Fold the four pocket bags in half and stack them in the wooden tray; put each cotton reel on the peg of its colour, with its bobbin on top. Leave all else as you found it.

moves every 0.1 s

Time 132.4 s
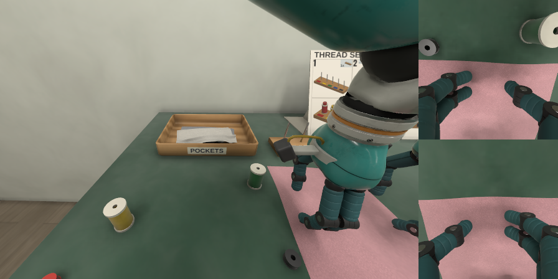C532 R583556290501599510492510401041t500470646i512529647m488529647e636473239 L543556294501599511508489599042t500530645i512471647m488471647e475467289 E503532

R502508499 L500508502
R502509499 L500509502
R502508499 L500508501
R501506499 L500506501
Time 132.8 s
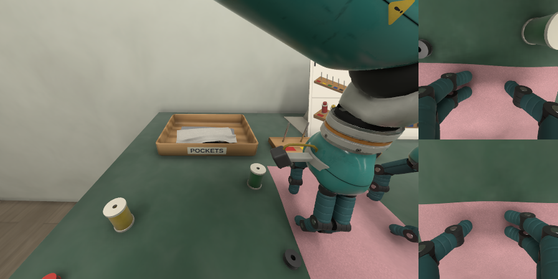C532 R584559290501599510492510401041t500470646i512529647m488529647e636475239 L543559294501599510508490599042t500530645i512471647m488471647e475469289 E503532

R500505500 L500505500
R500504500 L500504500
R500503500 L500503500
R500503500
hold
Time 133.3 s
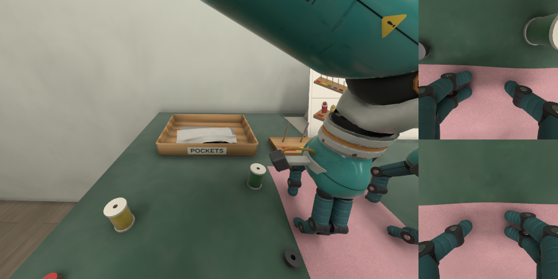C532 R584560290501599510492510401041t500470646i512529646m488529647e636476239 L543560294501599510508490599042t500530645i512471646m488471647e475470289 E503532

R500503502 L500502502
R500502504 L500502504
R500502506 L501501506
R501503508 L501502508
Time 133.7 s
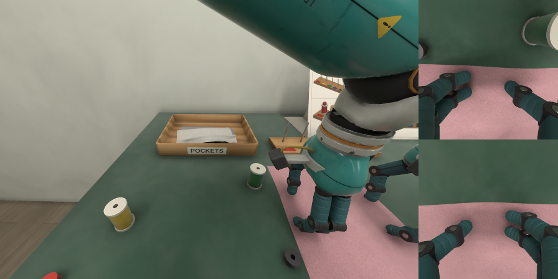C532 R584560291501600509492509401042t500470646i512531646m488529647e636476240 L543560296501599510508490599043t500530645i512470646m488471647e475471289 E503532

R501503508 L501502508
R501503508i500497501 L500502508i500502500
R501503508i500495501 L500502508i500503500
R501503508i500494500 L500502508
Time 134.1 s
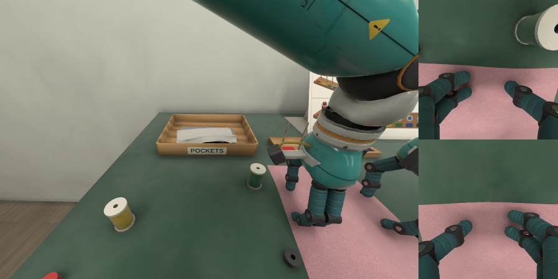C532 R584560293501600509492509401044t500470646i512533647m488529647e635477241 L544560298501600510508490599043t500530645i512469646m488471647e475471289 E503532

R501503508i500493500 L500502508i500504500
R501503507i500492500 L501501507
R501503505i500493500
Ri500493500 Li500504500
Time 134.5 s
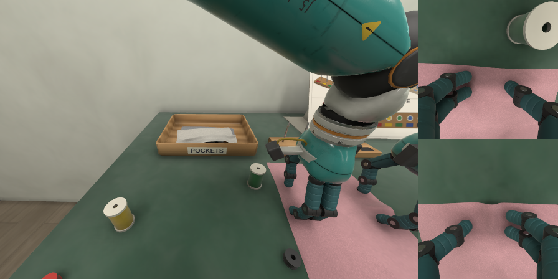C532 R584560295501600509492509401042t500470646i512530647m488529647e634477242 L544560300501600510508490599042t500530645i512471646m488471647e476472289 E503532

hold
Ri500495500
hold
Rt500502500i500496500m500497500 Lt500498500i500502500m500502500
R501502500t500503500i500497500m500498500 L500501500t500497500i500503500m500503500
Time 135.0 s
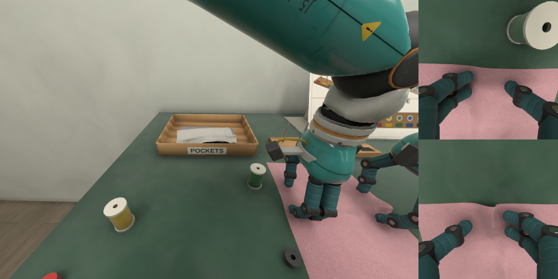C532 R584560295501600509492509401040t500470646i512526647m488529647e635477242 L544560300501599510508490599041t500530645i512473646m488471646e475472289 E503532

R500502498t500502500i500498500 L499501499t500499500i500501500m500501500
R500502497t500503500i500498500m500498500 L499501498t500498500i500502500m500502500
R500502497t500510497i500492498m500492498 L499501498t500490497i500507498m500508498
R500502497500500500500t500505500i500497500m500496500 L500501497499500500500t500496500i500503500m500504500
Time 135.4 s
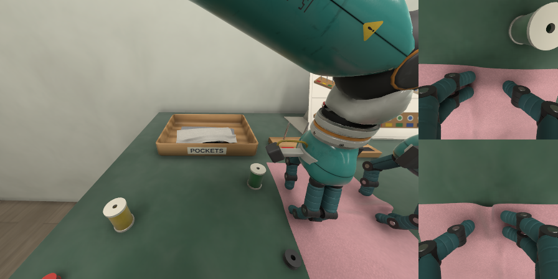C532 R584561294501600510492510401032t500475645i512523646m488525646e635477241 L543560299501599510508490599033t500526645i512477646m488474646e475471289 E503532

R500502497499500500500t500502500i500499500m500499500 L500501497498500500500t500497501i500504501m500504501
R500501498498500500500t500507498i500495499m500495499 L500501498498500500500t500499502m500502501
R500502498497500500500t500501501i500499501m500497501 L500501498498500500500t500500501i500499500m500500501
R500502499497500501500t500508498i500496499m500495499 L500501499497500500500t500491497i500506498m500506498
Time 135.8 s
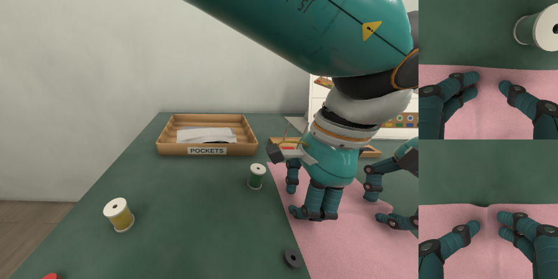C532 R584561293501600507492507401020t500482644i512518645m488520645e635477242 L543561298501600508508492599025t500522646i512481646m488479646e475472289 E503532

R500501500496500501500t500498501i500502501m500501501 L500502500496500501500t500498499i500501500m500501500
R500502501496500500500t500502500i500500501m500499501 L500502501495500501500t500492498i500506499m500505499
R500501501495500500500t500505499i500496500m500496500 L500501501495500500500t500503501i500498501m500499501
R500502501496500500500t500507498i500495499m500495499 L500501501496500500500i500497501
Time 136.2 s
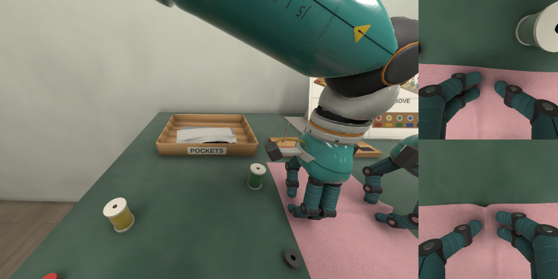C532 R584561293500600501492501400016t500484644i512517646m488518646e634478244 L543561298500600501508499600016t500516644i512484645m488482646e475474289 E503532

R501502501497500500500t500504499i500497499m500497499 L500501501497500500500
Ri500499500 Lt500502501i500497501
Rt500498501m500500501 Lt500502501i500497501
R500501500i500501501m500501501 Lt500500501i500500501m500501500
Rt500497501 Lt500497499i500503499m500504499
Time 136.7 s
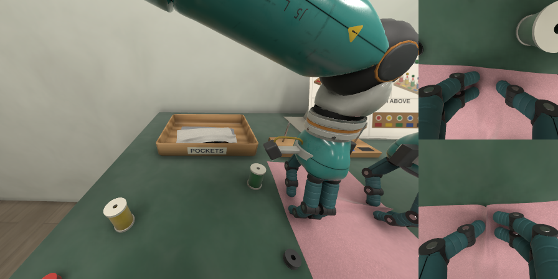C532 R584561293500600498492498400010t500487643i512514645m488515645e633478245 L543561298500600498508502600021t500519645i512481646m488481646e475475289 E503532

Rt500496502i500502501m500502501 Lt500490496i500509497m500509497
Rt500495502i500503501 L500502500t500485494i500513496m500513496
Rt500495502 Lt500489496i500510497m500509497
Rt500494502i500504502m500503501 Lt500508504i500494502m500494502
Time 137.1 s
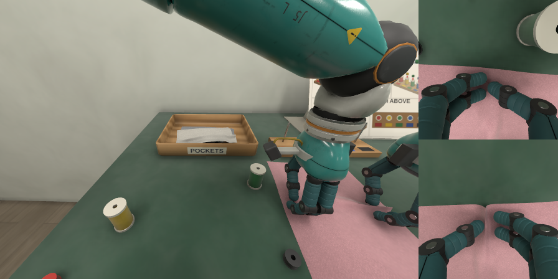C532 R584561293500600498492498400012t500486644i512515645m488516646e633478245 L543561298500600498508502600000t500506640i512492643m488492643e475475289 E503532

Rt500498501i500502501m500501501 Lt500510505i500493503m500493503
Rt500503500i500498500m500497500 Lm500493503
Rt500508497i500494498m500493498 Lt500505503i500497502
Rt500510496i500493497m500492497 Lt500505503i500497502m500499501
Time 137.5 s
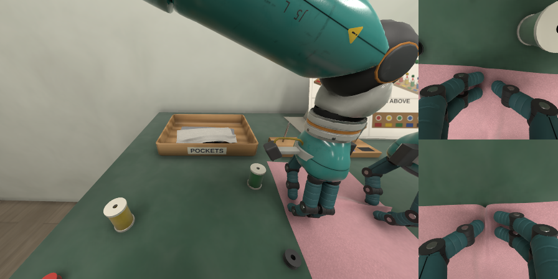C532 R584561293500600498492498400010t500487644i512514646m488514646e633478245 L543561298500600498508502600010t500513644i512486646m488485646e475475289 E503532

Rt500506498i500495499m500495499 Lt500506503m500499501
Rt500500501i500499500m500499500 Lt500507503
Rt500497502i500502501m500502501 Lt500508502i500497501
R500501501t500497502i500502501m500502501 Lt500508502i500497501
Rt500497502i500502502 Lt500508502i500496501
Rt500496502i500502502m500503502 Lt500508502
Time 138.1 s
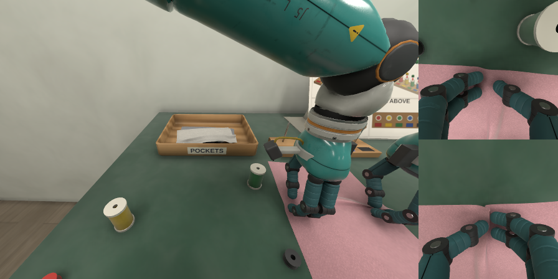C532 R584562293500600498492498400002t500491643i512511645m488511645e633478245 L543561298500600498508502600014t500515645i512485647m488484647e475475289 E503532

hold
Rm500502501 Lt500507502
hold
Rt500498501
Rt500505499i500497499m500496499 L500500502t500507503
Rt500513494i500490496m500490496 L500497502
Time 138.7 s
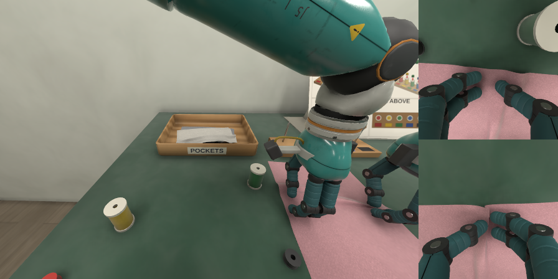C532 R584561293500600498492498400001t500492644i512510645m488510645e633478245 L543561298500600498508502600018t500519646i512483647m488484647e475475289 E503532

Rt500520489i500484493m500484493 L500495501i500499500
Rt500518490i500485493m500485493 L500494500t500504501m500498500
Ri500488495 L501494499t500500499i500498500m500496500
Rm500487494 L503496497t500496498i500500499m500499500
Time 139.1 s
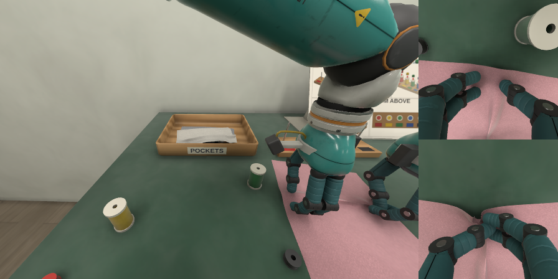C532 R584562293500600498492498400000t500501640i512501642m488506644e633478245 L544558298500600498508502600024t500523647i512482647m488482647e474473289 E503532

L503498497t500501498i500495500m500494500
Ri500491496m500486494
Rt500512493 Li500496500
L500500500
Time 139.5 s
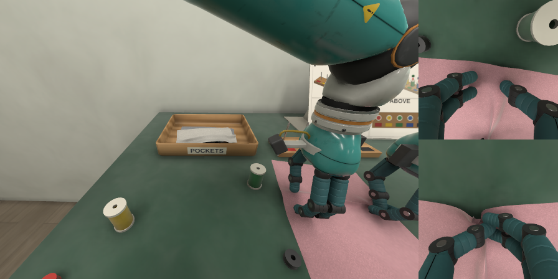C532 R584562293500600498492498400000t500500640i512501643m488505644e633478245 L544558297500600498508502600030t500524646i512478647m488477647e475473289 E503532

Rt500513493
Ri500491495m500486493 Lt500501500i500498500m500499500
R500500500i500490495 Lt500503500i500496500m500497500
R500498499t500513492m500485493 Lt500501500i500499500m500499500
R500496499 Lt500504500i500496500m500496500
R501495500t500513492
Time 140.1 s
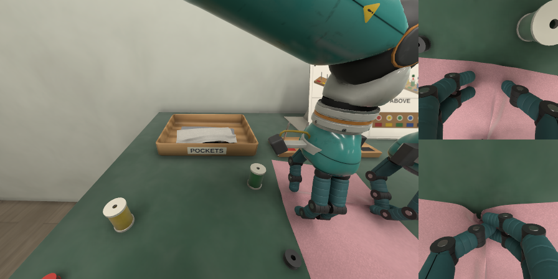C532 R584561293500600498492498400000t500501640i512501643m488505645e633478244 L544558297500600498508502600034t500526646i512475647m488475647e475473289 E503532

R500494501 Lm500497500
R500494500t500514492i500489495m500485492
R500495500
R500495500
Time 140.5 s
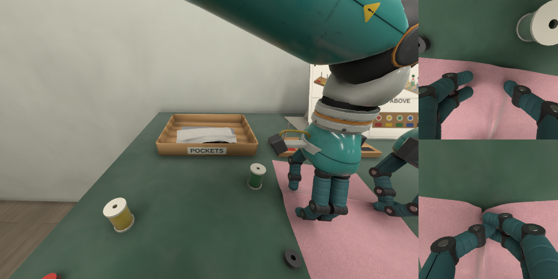C532 R584558293500600498492498400000t500501641i512501643m488505645e634476244 L544558297500600498508502600039t500529646i512472647m488473647e475473289 E503532

R500496500m500484492
R500497500t500514491i500488494
hold
hold
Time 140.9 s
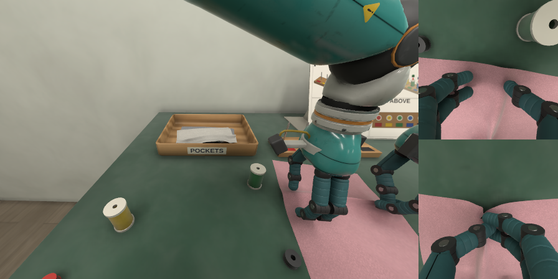C532 R584557293500600498492498400000t500501641i512501643m488505645e634476244 L544558297500600498508502600040t500529646i512472647m488472647e475473289 E503532

R500500500
hold
Lt500501500i500499500m500499500
L501500502500502500500t500502500i500498500m500497500
L502500506501505500500
L502501506501505500500
L501503503
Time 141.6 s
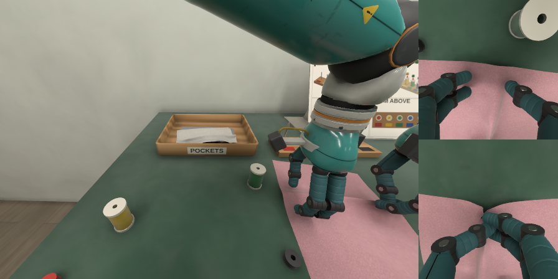C532 R584557293500600498492498400000t500501641i512501643m488505645e634476244 L545558299500600499513501599043t500531646i512471647m488470647e476473288 E503532

L500505501
L500506500
L500507500
L500507500
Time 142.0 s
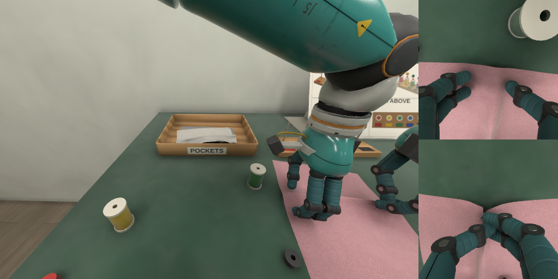C532 R584557293500600498492498400000t500501641i512501643m488505645e634476244 L545560299500600499513501599044t500531646i512470647m488470647e476475288 E503532

L500505500
Lt500501500
Lt500499500i500502500m500502500
Lt500496499i500503499m500503499
Lt500492499i500506499m500507499
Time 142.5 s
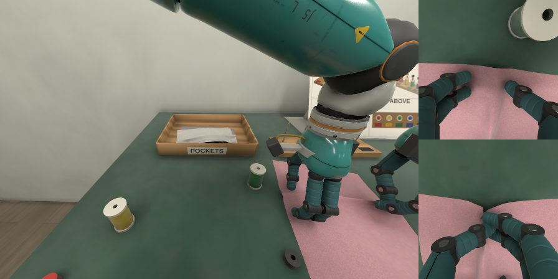C532 R584557293500600498492498400000t500501641i512501643m488505645e634476244 L545561299500600499513501599042t500530645i512471647m488470647e476475288 E503532

Lt500488497i500509498m500510498
Lt500489497i500509498
Lt500488497i500511498m500510498
Lt500494499i500507499m500506499
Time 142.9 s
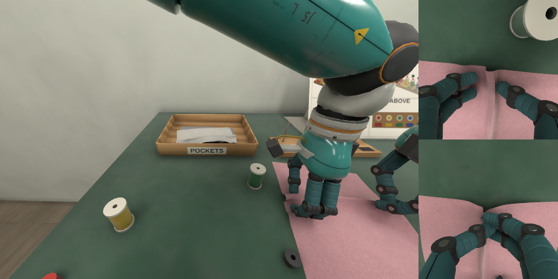C532 R584557293500600498492498400000t500501641i512501643m488505645e634476244 L545561299500600499513501599021t500518642i512480644m488479645e476476288 E503532

Lt500498500i500504500
Lt500501502i500501501m500502501
Lt500502502i500499501m500500501
Lt500506503i500497502m500497502
Lt500503502i500498502m500499501
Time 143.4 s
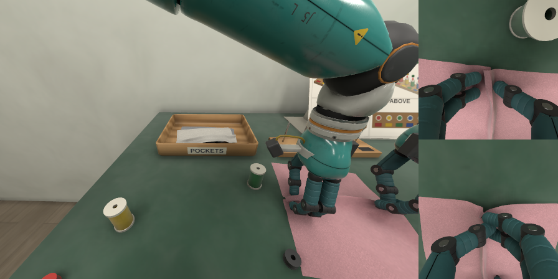C532 R584557293500600498492498400000t500501641i512501643m488505645e634476244 L545561299500600499513501599017t500516644i512483645m488482646e476476288 E503532

Lt500499500i500501500m500502500
Lt500494498i500505499m500505499
Lt500491497i500507498m500507498
Lt500485494i500512496m500512496
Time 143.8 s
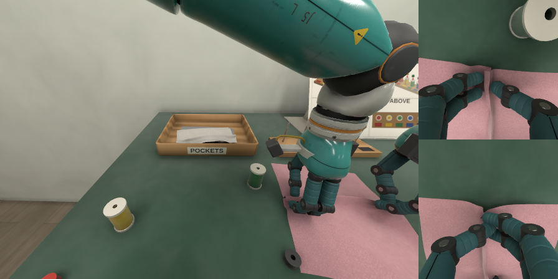C532 R584557293500600498492498400000t500501641i512501643m488505645e634476244 L545561299500600499513501599006t500510642i512487644m488486645e476476288 E503532

Lt500483492i500515494m500515494
Lt500485493i500513495m500514495
Lt500488495i500511496m500511496
Li500511496
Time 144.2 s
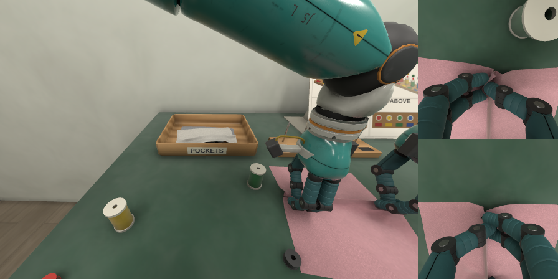C532 R584557293500600498492498400000t500502641i512501643m488505645e634476244 L545561299500600499513501599000t500503640i512493643m488493643e476476288 E503532

Lt500488494i500512496m500511496
Lt500487493i500513495m500512495
Lm500513495
hold
Li500513494
Lt500486492m500513494
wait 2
Li500514494
L500499500
R501498500 L501497500
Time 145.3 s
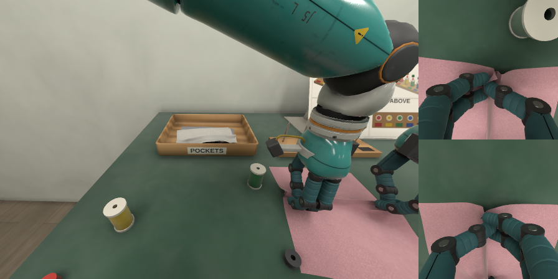C532 R584557293500600498492498400000t500502641i512501643m488505645e634476244 L545561299500600499513501599000t500503641i512494644m488494644e476475288 E503532

R501497500500501500500 L501494500
R502496501500502500500 L501492499t500485492
R502496500500502500500 L501491499
R502496500 L502491500m500513494
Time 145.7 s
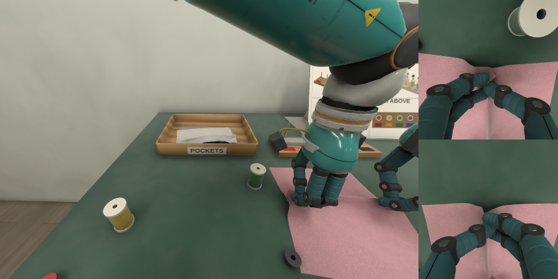C532 R584555293500600498490498401000t500502641i512501643m488505645e634475243 L545558299500600499513501599000t500503641i512493644m488493644e476474288 E503532

R502496500500501500500 L502491500
R502496500501502500500 L501491500i500515493m500514493
R501496500501502500500 L501491500t500485491
R501494500 L501490500
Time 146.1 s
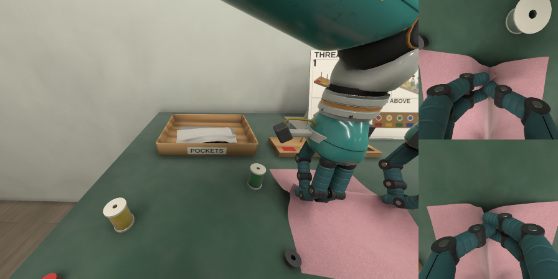C532 R585553293500600499487499401000t500502641i512501643m488505645e635474243 L546554299500600499513501599000t500503641i512493645m488494644e476471288 E503532

R501491500500501500500 L501488500
R501488500 L501486500
R501486500 L500486500
R501486500e501489499 L500486500
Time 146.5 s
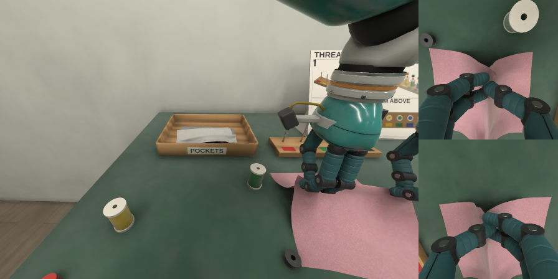C532 R585548293500600500487500401000t500502641i512501643m488505645e635471242 L546548299500600499513501599000t500503641i512493645m488494644e476468289 E503532

R501486500 L500485500
R501485500 L500485500
R501485500 L500485500
R500485500 L500486500
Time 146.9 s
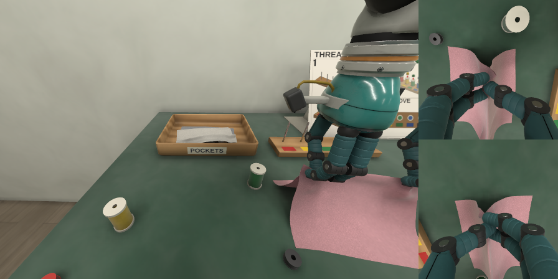C532 R586541293500600499487499401000t500502641i512501643m488505645e635467241 L547541299500600499513501599000t500503641i512493645m488494644e475464289 E503532

R501485500 L500485500
R501485500 L500485500501500500500
R500485500 L500485500
R499484502501500500500 L499484502
